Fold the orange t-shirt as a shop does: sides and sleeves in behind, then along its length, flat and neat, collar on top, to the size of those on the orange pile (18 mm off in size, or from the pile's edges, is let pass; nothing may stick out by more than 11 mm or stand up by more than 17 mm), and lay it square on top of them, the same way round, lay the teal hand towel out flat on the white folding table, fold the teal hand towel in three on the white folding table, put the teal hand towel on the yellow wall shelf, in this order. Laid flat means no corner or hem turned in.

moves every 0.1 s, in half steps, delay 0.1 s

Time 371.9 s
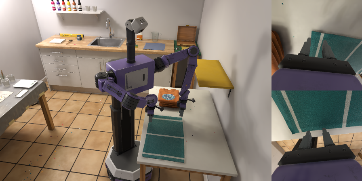C532 R534760550501600509485509402039e494667482 L602761568500600497485497401039e617634611

Re436622496
Re434622509
Re435618521
Re437612533
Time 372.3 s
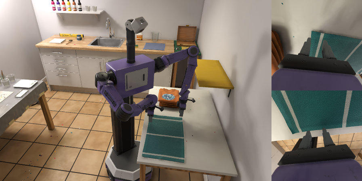C532 R534760550501600509485509402039e484686480 L602761568500600497485497401039e617634611

Re440606542
Re441600551
Re444592560
Re446586568
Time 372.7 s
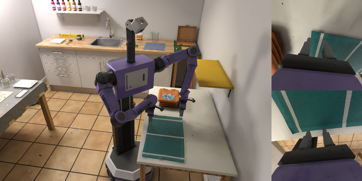C532 R534760550501600509485509402039e474704486 L602761568500600497485497401039e617634611

Re450578573
R498502501e461558561
Re477534539
hold
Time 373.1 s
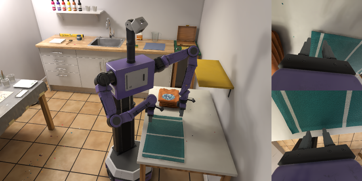C532 R534760550501600509485509402039e466717497 L602761568500600497485497401039e617634611

hold
hold
hold
hold
R500504506 L501502502
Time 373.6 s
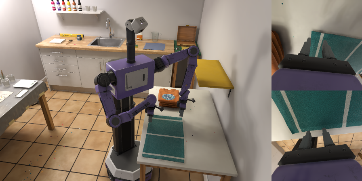C532 R534760550501600509485509402039e465719499 L602761568500600497485497401039e617634611

R502508514 L501506502498500501500
R503516528497500499500 L501514504
R505522541 L499518504
R503518535e520498510 L499514504498500501500
